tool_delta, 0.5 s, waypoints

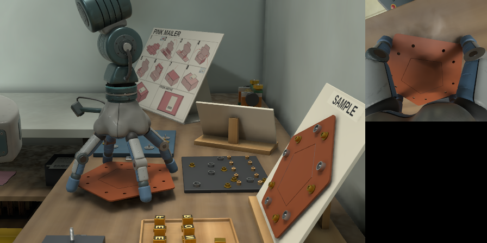R -115 337 838, 0 100 0, 89 0 46, 160, tips 0 -104 150, 106 0 149, 0 105 150, -106 0 150. Base. Camera 358, 0 26 97, 100 0 0

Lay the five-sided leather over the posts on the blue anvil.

R500500490t500503502i495500503m500494503r505500503 B500500500
